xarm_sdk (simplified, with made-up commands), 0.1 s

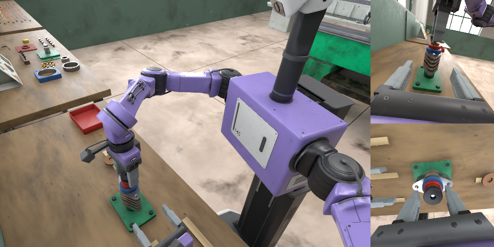R 525 -32 170, 0 -1 -100, 38 -92 1, 54. L 490 93 110, 28 -96 0, -96 -28 0, 83. Base. Camera 566 435 718, -33 -71 -62, -92 39 4
right.set_servo_cartesian([524.7, -32.4, 169.6, 179.7, 0.2, 22.4])
right.set_gripper_position(488)
left.set_servo_cartesian([490.4, 92.7, 109.8, 115.8, -90.0, -9.3])
left.set_gripper_position(751)
base.move(0.0, 0.0, 0.0)

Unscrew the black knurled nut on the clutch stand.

right.set_servo_cartesian([524.3, -32.4, 169.1, 179.9, 0.2, -20.0])
left.set_servo_cartesian([490.2, 92.8, 109.7, 101.1, -90.0, 5.3])
base.move(0.1, 0.0, 0.0)
